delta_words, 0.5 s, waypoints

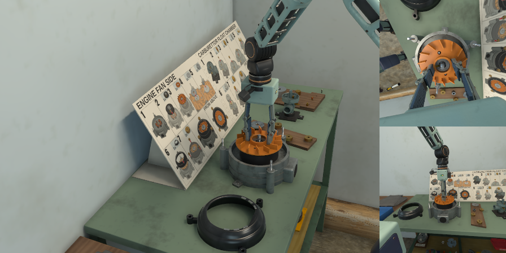R 170 677 1103, 0 100 0, -91 1 42, 53. Base. Camera 807, -3 50 87, 100 6 0

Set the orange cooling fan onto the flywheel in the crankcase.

R down 10 tipaway 0 close 6 B500500500
